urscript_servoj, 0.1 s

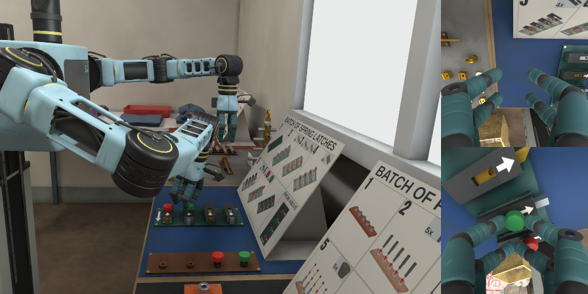R joints 61 22 -77 99 -102 93 9, 375 -5 48, -22 11 -97, -42 -91 0, 18, tips 18 -17 130, 19 18 131, -19 6 127, -19 -6 127. L joints 93 45 -87 94 -88 95 -40, 507 197 189, 0 -1 -100, 0 -100 1, 30, tips 19 23 131, 19 -23 131, -19 -23 131, -19 23 131. Torso joints 664. Base. Camera 371 -888 419, 11 97 -24, 99 -10 4
servoj([1.0729, 0.3803, -1.3481, 1.7223, -1.7843, 1.6176, 0.1524]) # right
rq_move(213) # right
set_thumb([0.018, -0.017, 0.130]) # right
set_index([0.019, 0.018, 0.131]) # right
set_middle([-0.019, 0.006, 0.127]) # right
set_ring([-0.019, -0.006, 0.127]) # right
servoj([1.6209, 0.7816, -1.5113, 1.6405, -1.5285, 1.6548, -0.7054]) # left
rq_move(187) # left
set_thumb([0.019, 0.023, 0.131]) # left
set_index([0.019, -0.023, 0.131]) # left
set_middle([-0.019, -0.023, 0.131]) # left
set_ring([-0.019, 0.023, 0.131]) # left
set_torso([0.664])
set_base([0.000, 0.000, 0.0000])

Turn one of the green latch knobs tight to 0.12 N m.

servoj([0.9968, 0.4436, -1.2912, 1.8292, -1.9061, 1.5214, 0.8236]) # right
rq_move(247) # right
set_thumb([0.019, -0.002, 0.125]) # right
set_index([0.019, -0.006, 0.120]) # right
set_middle([-0.019, -0.004, 0.122]) # right
set_ring([-0.019, 0.004, 0.122]) # right
set_thumb([0.019, 0.024, 0.131]) # left
set_middle([-0.019, -0.024, 0.131]) # left
set_base([0.000, 0.000, -0.0001])
